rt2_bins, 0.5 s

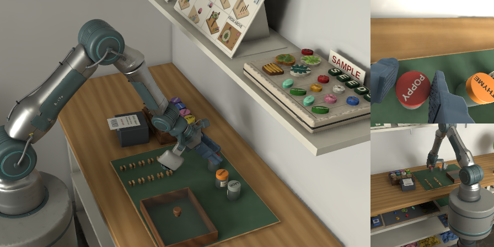R 549 -419 66, 32 -63 -70, -90 -44 -1, 45. Base. Camera -811 -1006 1201, 74 39 -56, 47 -88 1

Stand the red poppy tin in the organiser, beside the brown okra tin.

0 128 128 127 128 128 128 151 128 128 128
